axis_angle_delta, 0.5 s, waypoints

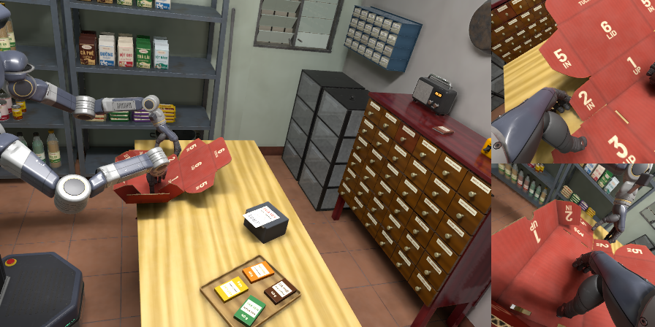R 567 -45 837, 1 1 -100, 5 100 1, 84, tips 15 -3 125, 21 97 125, 4 96 125, -13 97 121, -28 98 106. L 632 198 849, -21 -23 -95, -97 19 17, 65, tips 15 -7 124, 21 -87 125, 4 -87 125, -13 -88 122, -28 -89 109. Base. Camera 506 -1276 1727, 28 81 -51, 96 -24 15

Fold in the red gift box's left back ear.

right position: -0.1 -0.1 -1.5; rotation: -0.93 0.37 0.03 2.2; gripper: 6.9; thumb: 0.0 0.5 0.1; index: 0.0 -0.4 0.1; middle: 0.0 -0.2 0.0; ring: 0.0 0.0 0.0; little: 0.0 0.0 0.0
left position: -4.8 -2.8 2.6; rotation: -0.09 -0.94 0.32 6.2; gripper: 6.5; thumb: 0.0 0.0 0.0; index: 0.0 0.1 0.0; middle: 0.0 0.0 0.0; ring: 0.0 0.0 0.0
base: 0.0 0.0 0.0
